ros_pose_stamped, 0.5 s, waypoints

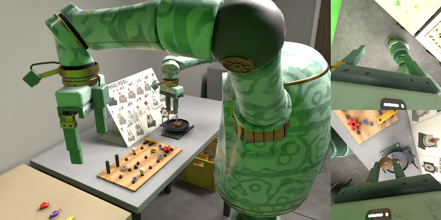R 353 -401 148, 0 1 -100, 79 -61 -1, 36. L 390 372 401, 0 0 -100, 0 -100 0, 110. Base. Camera 148 848 670, 17 -91 -38, -98 -17 -4
right_pose: {position: {x: 0.3532, y: -0.4011, z: 0.1480}, orientation: {x: -0.897, y: -0.441, z: 0.000, w: 0.003}}
right_gripper: {position: 0.0360}
left_pose: {position: {x: 0.3903, y: 0.3719, z: 0.4007}, orientation: {x: 1.000, y: 0.000, z: 0.000, w: 0.000}}
left_gripper: {position: 0.1100}
base: {forward: 0.0000, left: 0.0000, turn_left: 0.000}

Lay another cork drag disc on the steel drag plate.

right_pose: {position: {x: 0.3412, y: -0.4727, z: 0.1589}, orientation: {x: -0.899, y: -0.437, z: -0.001, w: -0.001}}
right_gripper: {position: 0.0281}
left_pose: {position: {x: 0.3904, y: 0.3719, z: 0.4006}, orientation: {x: 1.000, y: 0.000, z: 0.000, w: 0.000}}
